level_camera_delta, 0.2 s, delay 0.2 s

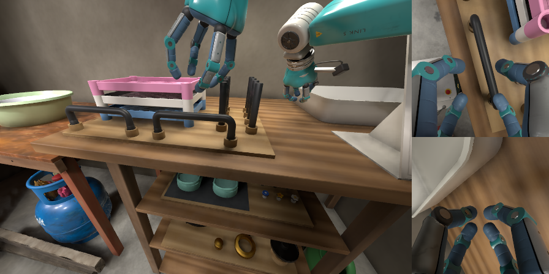R 316 95 472, 49 76 41, -87 47 16, 15, tips 0 -15 123, 14 0 123, 0 14 123, -14 0 123. L -18 19 263, -35 91 22, -27 -32 91, 50, tips 0 31 123, 32 0 123, 0 -32 123, -32 0 123. Base. Head 17 28. Camera 172, 0 47 88, 100 0 0

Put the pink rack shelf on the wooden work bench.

R472501482499461501501i500500500m500500500r500500500 L500500500500500500499t500500500i500500500m500500500r500500500
